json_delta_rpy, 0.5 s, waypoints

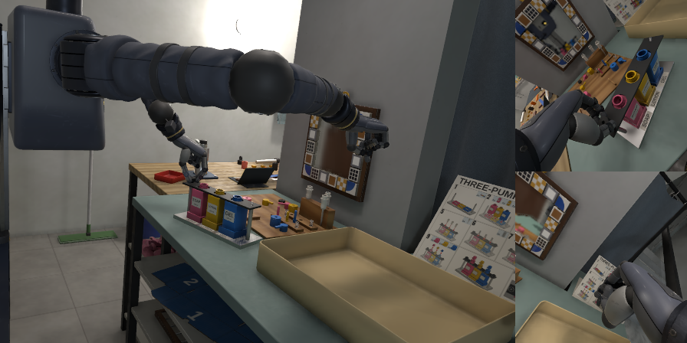R 686 -331 297, 43 1 -90, 90 -1 43, 0, tips 21 44 80, 18 47 124, 6 44 75, -10 40 66, -22 39 60. L 435 123 127, 2 0 -100, -97 25 -2, 8, tips 32 -36 122, 22 -61 124, 5 -55 122, -10 -43 56, -22 -42 51. Base. Camera -91 -1023 456, 54 81 -22, 84 -53 12

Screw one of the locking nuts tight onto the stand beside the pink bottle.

{"right": {"position": {"x": 1.6, "y": -0.8, "z": -1.2}, "rotation": {"roll": 0.1, "pitch": 0.1, "yaw": 0.0}, "thumb": {"thumb_x": 0.0, "thumb_y": 0.1, "thumb_z": -0.3}, "index": {"index_x": -0.1, "index_y": 0.8, "index_z": 0.5}, "middle": {"middle_x": 0.0, "middle_y": 0.0, "middle_z": -0.1}, "ring": {"ring_x": 0.0, "ring_y": 0.0, "ring_z": -0.1}, "little": {"little_x": -0.4, "little_y": -0.6, "little_z": 0.2}}, "left": {"position": {"x": -1.8, "y": -3.8, "z": -0.1}, "rotation": {"roll": 0.3, "pitch": 1.0, "yaw": -0.8}, "grip": 0.16, "thumb": {"thumb_x": 0.4, "thumb_y": 4.2, "thumb_z": -0.1}, "index": {"index_x": 0.0, "index_y": -4.6, "index_z": -0.1}, "middle": {"middle_x": 0.1, "middle_y": -4.8, "middle_z": -0.1}, "ring": {"ring_x": -0.6, "ring_y": 0.4, "ring_z": 0.5}, "little": {"little_x": 0.4, "little_y": 0.0, "little_z": -0.1}}}
